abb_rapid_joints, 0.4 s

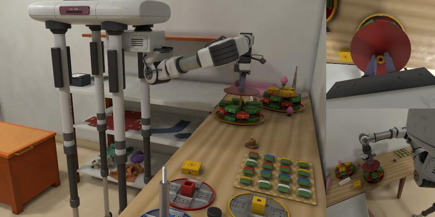R joints 34 108 -79 119 -69 91 74, 597 196 156, 0 0 -100, 21 -98 0, 22. Torso joints 564. Base. Camera 654 -1218 479, -29 91 -30, 95 31 1
MoveAbsJ [33.9,107.6,-78.7,118.6,-69.4,91.1,74.3], vmax, fine, tool0;
g_MoveTo 22.2;
Set_torso [563.8];
Set_base [0.0,0.0,0.0];

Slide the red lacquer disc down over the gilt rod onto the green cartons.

MoveAbsJ [33.7,107.2,-79.5,119.0,-70.2,90.5,74.6], vmax, fine, tool0;
g_MoveTo 10.0;
Set_base [-0.1,-0.1,0.0];
